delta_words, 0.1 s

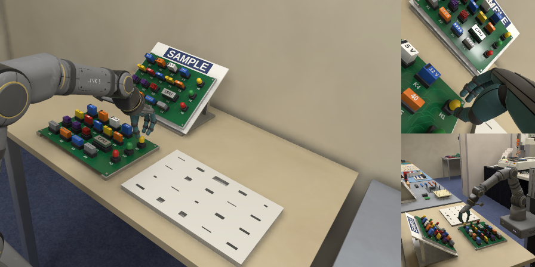R -92 530 830, 2 100 1, 59 -2 81, 19, tips 13 23 105, 20 54 105, 5 55 106. Base. Camera 581, 7 52 85, 99 -14 0

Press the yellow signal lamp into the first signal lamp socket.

R right 5 up 49 near 32 tipaway 0 open 28t500484500i500517500m500516500 B500500500
